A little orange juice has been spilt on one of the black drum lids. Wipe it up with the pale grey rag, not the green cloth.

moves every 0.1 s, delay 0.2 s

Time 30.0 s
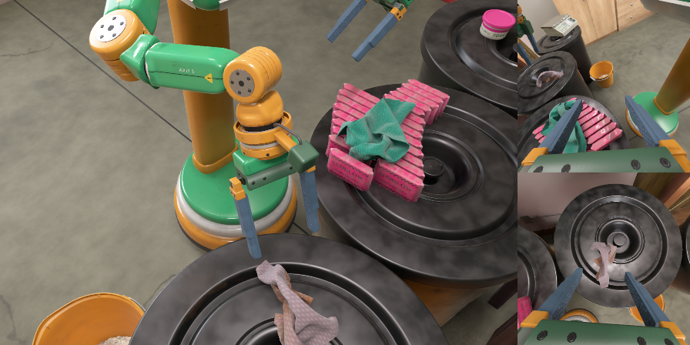C552 R505636324518591463411500455080e452592373 L536632425435563457458517589080e562618494

hold
hold
hold
hold
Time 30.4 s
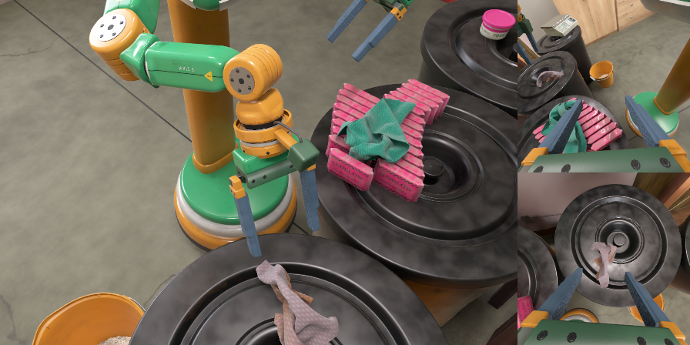C552 R505636324518591463411500455080e452592373 L536632425436563457458517589080e562618494

hold
hold
hold
R499499501
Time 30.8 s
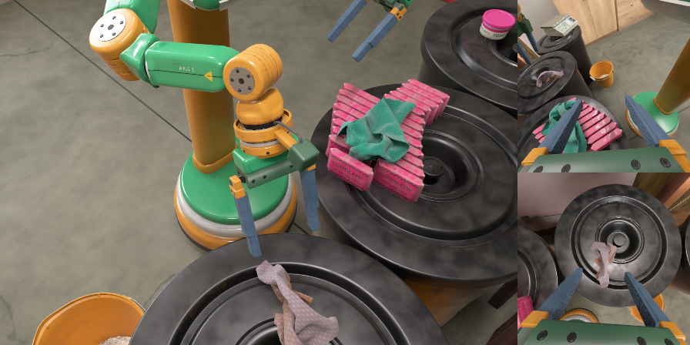C552 R505636324518591463411500455080e452592373 L536632425436563457458517589080e562618494

hold
hold
hold
hold
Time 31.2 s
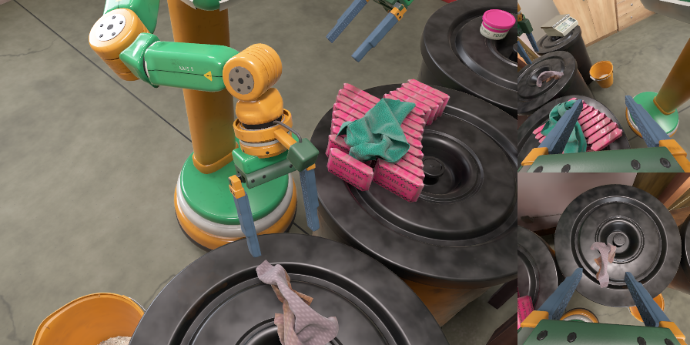C552 R505636324518591463411500455080e452592373 L536632425436563457458517589080e562618494

hold
hold
hold
hold
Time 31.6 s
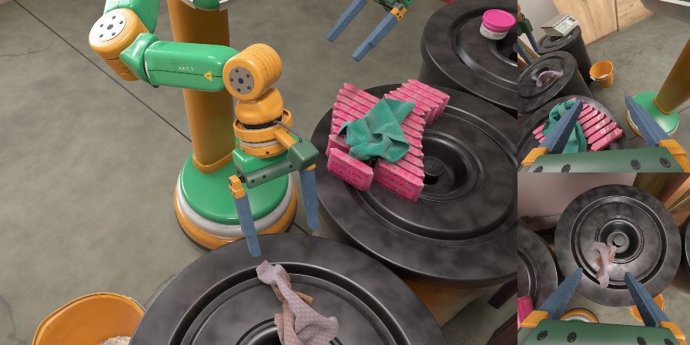C552 R505636324518591463411500455080e452592373 L536632425436563457458517589080e562618494

done
